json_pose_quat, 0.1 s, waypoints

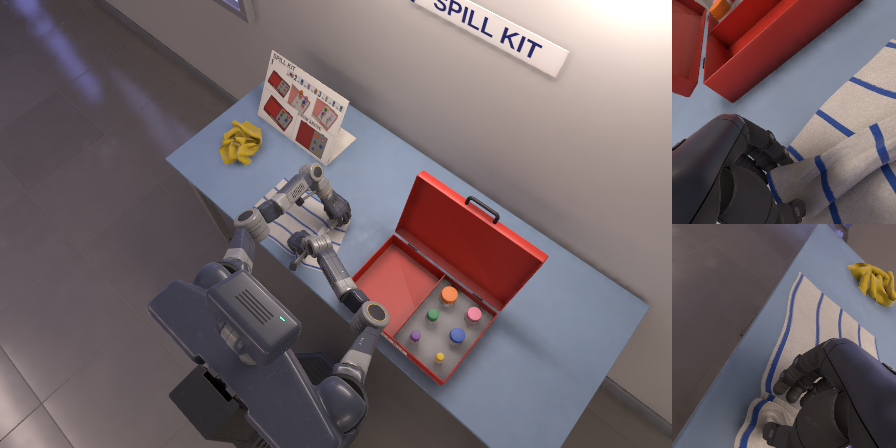R 393 296 845, 0 0 -100, 2 100 0, 28, tips 15 26 125, 21 68 126, 3 69 126, -14 70 122, -29 72 110. L 583 287 846, 0 0 -100, -5 100 0, 26, tips 15 -25 124, 21 -67 126, 3 -65 125, -13 -67 122, -27 -76 112. Base. Camera 29 -307 2393, 31 33 -89, 67 -74 -4
{"right": {"position": [0.393, 0.296, 0.845], "rotation": [0.001, 0.011, 1.000, -0.001], "gripper": 0.028, "thumb": [0.015, 0.026, 0.125], "index": [0.021, 0.068, 0.126], "middle": [0.003, 0.069, 0.126], "ring": [-0.014, 0.070, 0.122], "little": [-0.029, 0.072, 0.110]}, "left": {"position": [0.583, 0.287, 0.846], "rotation": [0.000, -0.025, 1.000, 0.000], "gripper": 0.026, "thumb": [0.015, -0.025, 0.124], "index": [0.021, -0.067, 0.126], "middle": [0.003, -0.065, 0.125], "ring": [-0.013, -0.067, 0.122], "little": [-0.027, -0.076, 0.112]}, "base": [0.000, 0.000, 0.000]}

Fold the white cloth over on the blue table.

{"right": {"position": [0.393, 0.297, 0.845], "rotation": [-0.002, 0.015, 1.000, 0.000], "gripper": 0.042, "thumb": [0.015, 0.019, 0.125], "index": [0.021, 0.075, 0.125], "middle": [0.004, 0.075, 0.125], "ring": [-0.013, 0.074, 0.122], "little": [-0.027, 0.077, 0.109]}, "left": {"rotation": [-0.003, -0.023, 1.000, -0.001], "gripper": 0.041, "thumb": [0.015, -0.018, 0.125], "index": [0.021, -0.075, 0.125], "middle": [0.004, -0.075, 0.125], "ring": [-0.012, -0.073, 0.122], "little": [-0.027, -0.077, 0.110]}}
